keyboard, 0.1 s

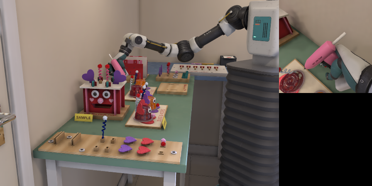R -119 347 1563, 16 93 -33, -99 14 -8, 9, tips -11 12 119, 20 33 102, 5 37 103, -8 23 74, -19 35 98. Base. Camera 434, 0 27 96, 100 0 0

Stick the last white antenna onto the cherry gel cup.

> f1 x1
